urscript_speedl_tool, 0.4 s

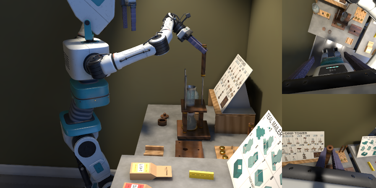R 339 332 1582, 72 64 -28, -36 0 -93, 21. L -72 204 1674, 0 100 0, 37 0 -93, 128. Base. Camera 1555, -1 34 94, 100 3 0

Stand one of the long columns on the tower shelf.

speedl(in_tool([-0.159, -0.001, 0.130, 0.00, 0.00, 0.00]), a=5) # right
rq_move(230) # right
speedl(in_tool([0.000, 0.000, 0.000, 0.00, 0.00, 0.00]), a=5) # left
rq_move(0) # left
set_base([0.000, 0.000, 0.000])
